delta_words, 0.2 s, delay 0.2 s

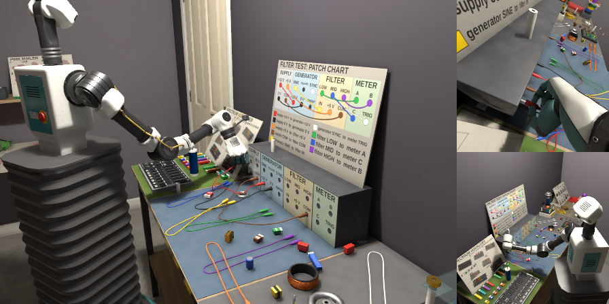R 54 540 1433, 21 94 26, 38 17 -91, 0, tips 17 36 106, 19 56 108, 7 45 63, -10 43 56, -22 42 50. Base. Camera 637, -1 32 95, 100 3 0

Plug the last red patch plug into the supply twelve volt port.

R right 9 up 1 away 5 tipaway 0t503513494i503486490m500500499r500500500l500500501 B500500500
